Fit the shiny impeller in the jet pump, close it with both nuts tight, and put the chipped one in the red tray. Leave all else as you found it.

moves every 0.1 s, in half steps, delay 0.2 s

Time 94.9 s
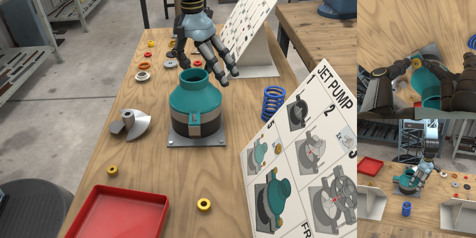C539 R509604438500600500580500440026t500474675i530619661m500523678r470619661e409479426

R499500501500402500500i500492506r500492506
R499500501500402500500i500492505m500486495r500492506
R500498500500404500500t500508498i500492505m500487496r500492505
R500500500503404500500t500507498i500492505m500488496r500492505
R500500500503404500500i500492505r500492505
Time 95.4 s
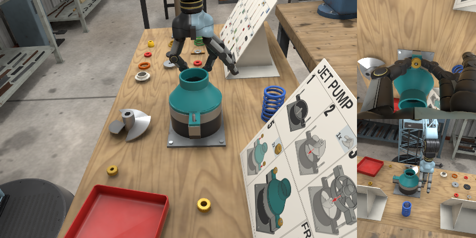C539 R509604438500600499600500507021t500476675i530613666m500520677r470613666e410479418

R500500500500404500500t500506498i500493504m500490497r500492504
R500500500500428500500t500503499i500499501m500495499r500498501
R500500500500466500500t500501500i500505497m500500501r500504498
R500500500500516500500t500499500m500501500
R500500500500562500500
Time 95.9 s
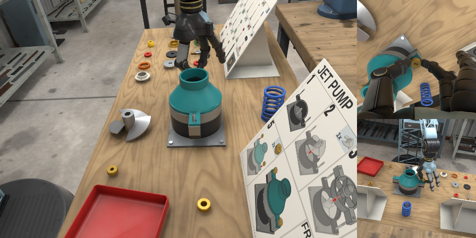C539 R509604438500600500562500579022t500475675i530603672m500520678r470601673e411480409

R501500501500590500500t500499500m500501499
R500500500500598500500t500498500
R500500500500596500500m500501500
R500500500500596500500m500501500e497498530
R500498500500596500500t500500499
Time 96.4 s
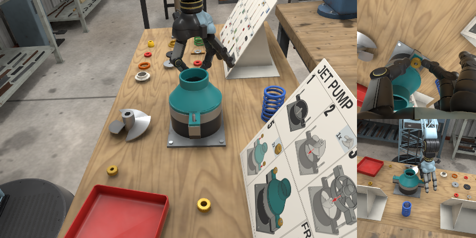C539 R509604438500600500593500536026t500473676i530608669m500522678r470607670e411479415

R499498499500596500500t500501500
R500498500500594500500i500516488r500517486
R500500500499566501500t500504500m500498500
Rt500502500i500512491m500496499r500514489
R500500500500474500500t500505498i500499501m500490497r500500501
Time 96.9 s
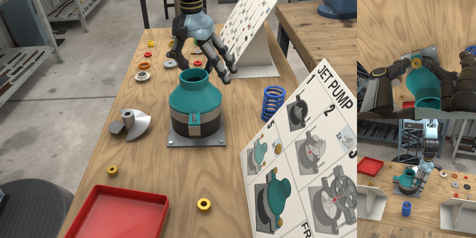C539 R509604439500600501586500450027t500473676i530611667m500523678r470610669e409478424

R499500499500430500500t500508497i500494505m500485495r500494505
R499500499500406500500t500508497i500492506m500485495
R500498500501402499500t500509497i500492506m500485495r500490508
R500498500501404499500i500492505r500494504
R500498500500404500500i500492505r500497502
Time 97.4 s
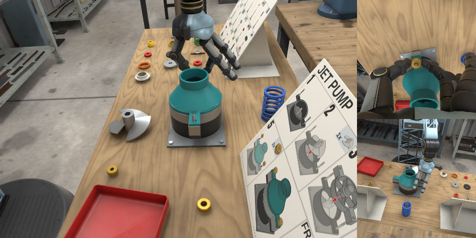C539 R509604438500600500598500478022t500476675i530617663m500521677r470615665e410479421

R500500500500404500500i500492505r500498501
R500500500501404501500i500492505r500496503
R500498500501410501500i500493504r500495503
R500498500500444500500i500493504r500496502
R500498500500480500500i500493504r500500499
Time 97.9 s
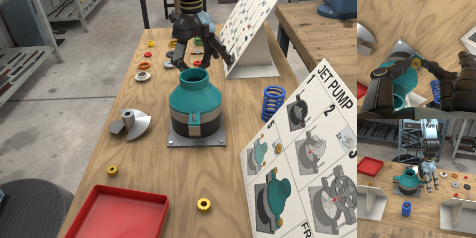C539 R509604438500600500578500563021t500476675i530606670m500520677r470608670e411480411

R500496500i500494503r500499501
R501494499i500495503r500495502
R500492500
R500492500r500499500
R500494500r500497501
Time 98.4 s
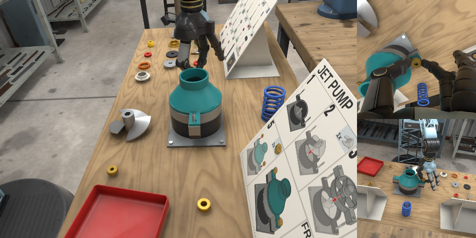C539 R509603438500600500559500581021t500476675i530596675m500520677r470604672e411480408

Rr500495502
Rr500495502
Rr500496502
R500494500
R497470500
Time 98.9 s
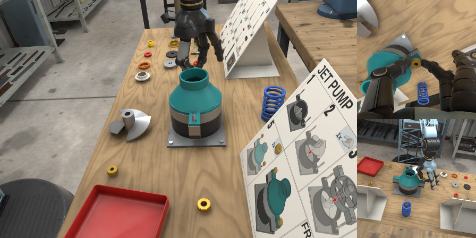C539 R509602438500600500559500580021t500476675i530595676m500520677r470596676e411480408

R490446502500502500500
R458454507500508500500
R427484514500512500500
R411516518500514500500
R411538518500516500500
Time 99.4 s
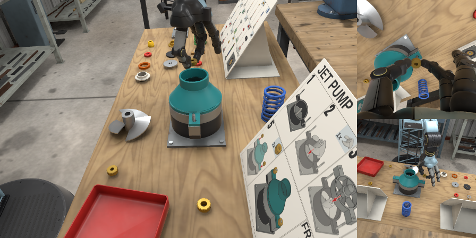C539 R505594439500600500562500579021t500476675i530595676m500520677r470594677e407474408

R416552517500516500500
R418556517499514501500
R420558515500514503500
R423560515501514501500
R424562514500514500500e495494514
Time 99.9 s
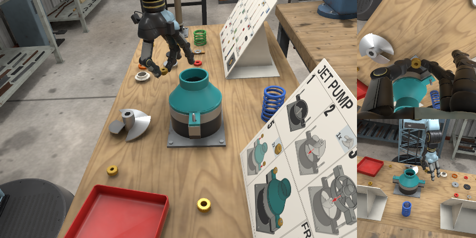C539 R482605444500600500572500570021t500476675i530595676m500520677r470594677e397464412

R425562515500514500500
R438560513500512500500
R454556508500508500500
R473544505
R492532500499502501500
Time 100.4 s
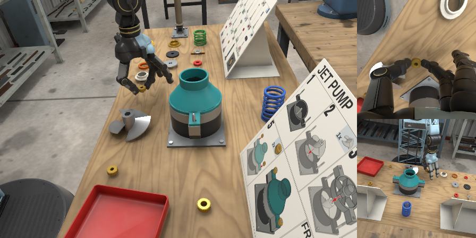C539 R463621447500600500580500560021t500476675i530595676m500520677r470594677e396463417

R500522500
R500516500
hold
hold
R500502500
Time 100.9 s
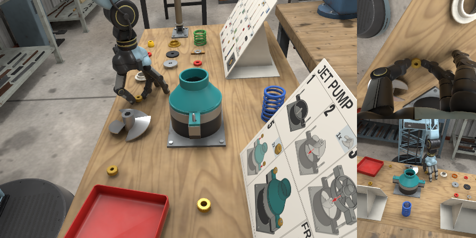C539 R460630448500600499581501558021t500476675i530595676m500520677r470594677e400466420

hold
Rt500507498m500489496
R500498500t500502499m500496499
Rt500499500m500501500
R500496500
Rt500499500m500501500
Rt500499500
R500500500t500497500m500502500
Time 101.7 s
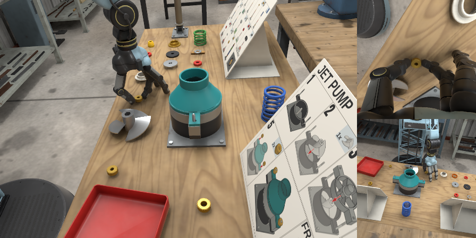C539 R460630448500600499581500558025t500474675i530595676m500522678r470594677e399466420

Rt500495500m500504500
Rt500496500
Ri500511494m500504500r500511494
Ri500517491m500503500r500519490
Ri500519489r500520488
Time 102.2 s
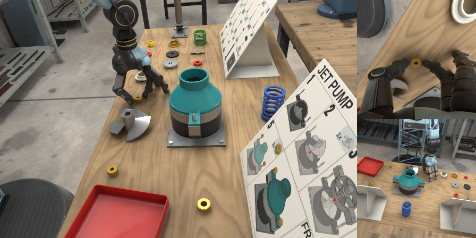C539 R460630448500600499581501558032t500470675i530595676m500526678r470594677e399466420

Ri500516489m500502500r500516489
Ri500512491r500511491
Ri500510492r500512490
Rt500499501i500507494
Rt500498501m500502500r500505496
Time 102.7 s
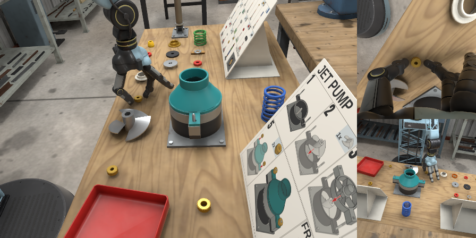C539 R460630448500600499581501558036t500469675i530620661m500529678r470616664e399466420

R500478500503502500500t500495500m500505500r500504496
R500448500503504500500t500492500i500503498m500508500r500502498
R501436499504514501500t500489500m500510500
R506448497506528505500t500488500i500502498m500511500
R507460493509536505500t500488500m500512500
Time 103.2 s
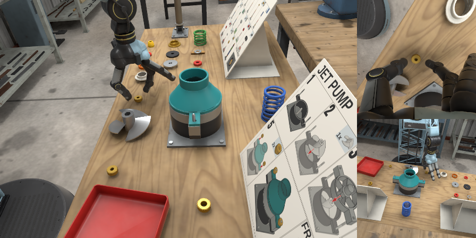C539 R460622448500600501583499556047t500464676i530623658m500534678r470624657e396463418

R505460494511536505500t500487500m500512500
R504460496511536505500t500487500m500512500
R508462494510536504500t500490500m500509500
R507462493510538504500
R507460493511538502500
